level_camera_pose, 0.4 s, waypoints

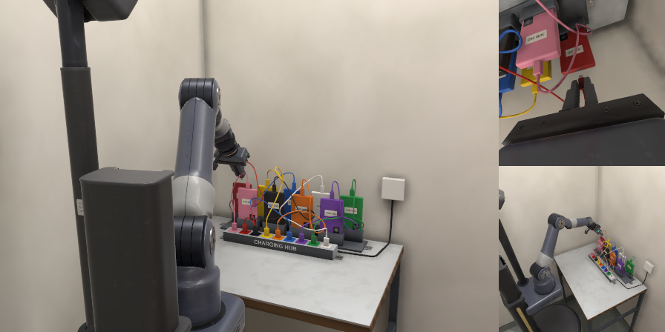R -38 389 1591, 28 78 57, -90 0 44, 12. Base. Camera 590, 0 22 97, 100 1 0
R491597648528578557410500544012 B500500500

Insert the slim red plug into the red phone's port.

R491598648528578557410500544000
